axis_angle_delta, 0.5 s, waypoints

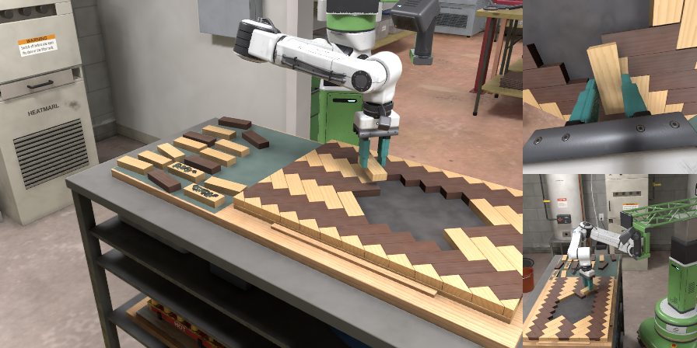R 720 67 99, 0 0 -100, 30 -95 0, 34. Base. Camera 1833 -20 618, -88 -15 -45, -16 99 -2

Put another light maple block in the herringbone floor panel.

position: 0.4 2.6 -1.0; rotation: 0.04 -0.04 -1.00 2.9; gripper: 2.6
base: 0.0 0.0 0.0
